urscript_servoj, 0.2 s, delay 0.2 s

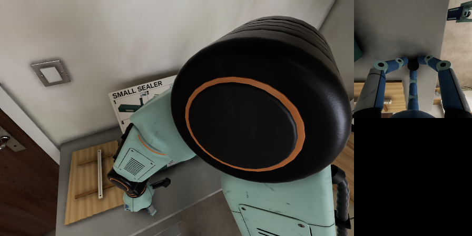R joints -41 17 129 -10 28 -102, 261 242 16, 0 0 -100, -89 46 0, 26, tips 0 -21 146, 19 9 147, -18 11 147. Torso joints 281. Base. Camera 50 186 635, 67 -21 -71, -30 -96 0
servoj([-0.7166, 0.3045, 2.2578, -0.1820, 0.4923, -1.7852])
rq_move(208)
set_thumb([0.000, -0.021, 0.146])
set_index([0.019, 0.009, 0.147])
set_middle([-0.018, 0.011, 0.147])
set_torso([0.281])
set_base([0.000, 0.000, 0.0000])

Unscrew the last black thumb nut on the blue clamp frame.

servoj([-0.7179, 0.2917, 2.2570, -0.1782, 0.5053, -1.7884])
rq_move(190)
set_thumb([0.000, -0.026, 0.146])
set_index([0.024, 0.013, 0.147])
set_middle([-0.022, 0.013, 0.147])
set_base([0.000, 0.000, -0.0001])
